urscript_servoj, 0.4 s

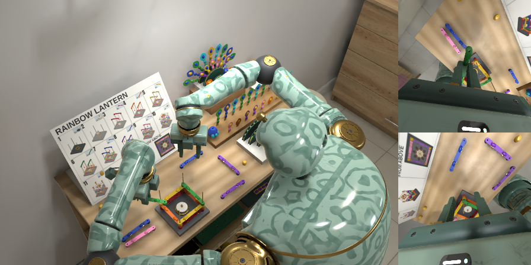R joints 116 17 -95 97 -112 105 -78, 489 -25 159, 0 0 -100, -83 -56 0, 44. L joints 99 43 -75 112 137 -128 -37, 482 185 154, 0 0 -100, 48 -88 0, 11. Torso joints 218. Base. Camera -29 555 1166, 42 -50 -76, -77 -64 0
servoj([2.0191, 0.2903, -1.6642, 1.6853, -1.9486, 1.8290, -1.3654]) # right
rq_move(153) # right
servoj([1.7243, 0.7536, -1.3115, 1.9535, 2.3859, -2.2352, -0.6542]) # left
rq_move(230) # left
set_torso([0.218])
set_base([0.000, 0.000, 0.0000])

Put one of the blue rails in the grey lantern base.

servoj([1.9631, 0.3353, -1.6836, 1.6384, -1.9898, 1.8055, -1.1511]) # right
servoj([1.7603, 0.6977, -1.2851, 1.9967, 2.4770, -2.2957, -0.8144]) # left
rq_move(255) # left
set_base([0.000, 0.000, -0.0001])
